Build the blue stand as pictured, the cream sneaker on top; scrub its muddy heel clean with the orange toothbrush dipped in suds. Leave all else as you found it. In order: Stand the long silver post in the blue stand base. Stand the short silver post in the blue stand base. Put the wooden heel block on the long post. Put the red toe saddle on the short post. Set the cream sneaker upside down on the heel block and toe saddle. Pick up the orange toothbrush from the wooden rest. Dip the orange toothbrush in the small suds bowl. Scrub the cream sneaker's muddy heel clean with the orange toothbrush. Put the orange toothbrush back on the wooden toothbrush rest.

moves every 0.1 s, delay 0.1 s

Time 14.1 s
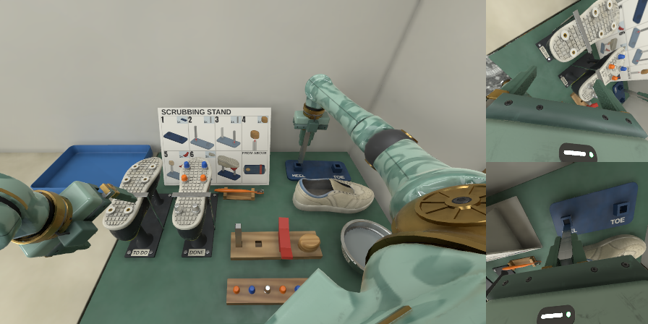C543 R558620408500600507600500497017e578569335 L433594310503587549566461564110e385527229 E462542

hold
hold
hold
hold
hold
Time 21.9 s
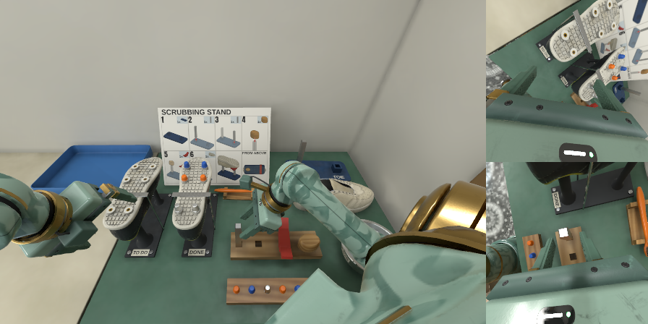C543 R498628325446584499497500600047e582610285 L433594310503587549566461564110e385527229 E462542

R487520498500499500500e483509489
R488518499e485507491
R493511499e491504495
hold
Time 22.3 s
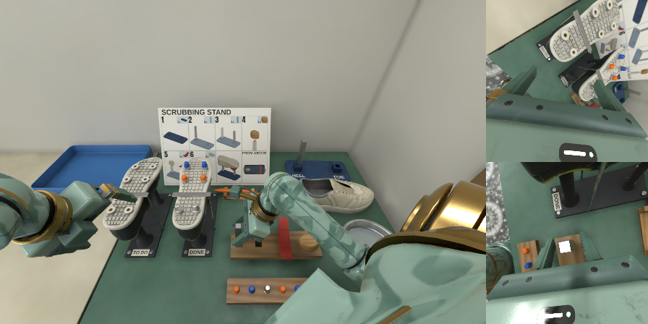C543 R492637324446584498496500600047e574614281 L433594310503587550566461564110e385527229 E462542

R500500499
R500499500500500500460
R500499500500500500460
R500500500500500500473
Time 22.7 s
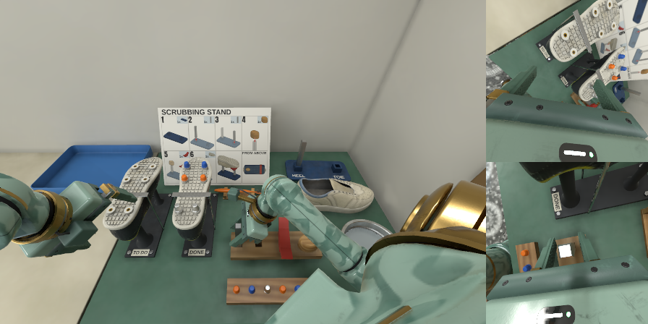C543 R492638324446584498496500600017e574614281 L433594310503587550566461564110e385527229 E462542

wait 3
R500498499
R500489500
R500478500
R500473500e503494517
